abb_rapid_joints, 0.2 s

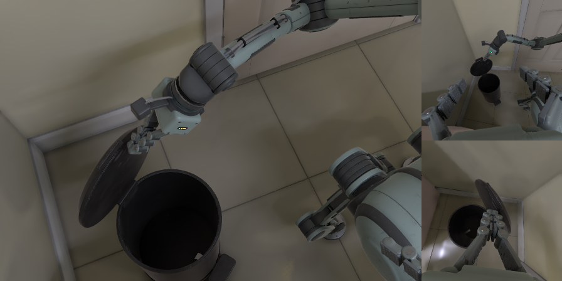R joints 15 46 -4 113 32 -85 -149, 598 -405 613, 59 -15 -79, -24 -97 0, 0. L joints 86 47 -65 110 -60 54 -22, 506 -29 894, 6 -88 -47, -99 -10 7, 116. Torso joints 138. Camera 647 -50 1385, -20 -35 -92, -86 51 0
T_ROB_R: MoveAbsJ [14.7,46.1,-3.9,112.8,32.3,-84.8,-148.9], vmax, fine, tool0;
T_ROB_R: g_MoveTo 0.0;
T_ROB_L: MoveAbsJ [85.7,47.1,-65.4,109.7,-59.8,54.4,-22.4], vmax, fine, tool0;
T_ROB_L: g_MoveTo 116.0;
Set_torso [137.8];

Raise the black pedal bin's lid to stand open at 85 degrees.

T_ROB_R: MoveAbsJ [13.6,47.0,-2.4,119.1,33.3,-89.5,-146.2], vmax, fine, tool0;
T_ROB_R: g_MoveTo 40.0;
